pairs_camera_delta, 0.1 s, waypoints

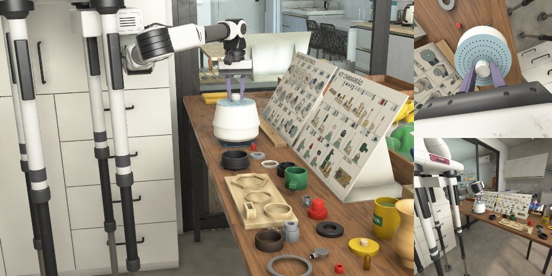R 98 -147 1691, 3 95 30, -100 1 9, 32. Base. Camera 527, -3 -96 -29

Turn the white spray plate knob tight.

position x=+0 y=+0 z=+0 rotation rx=+1.3 ry=+39.8 rz=+12.3 grip=-10 | base forward=+0 left=+0 turn_left=+0.0
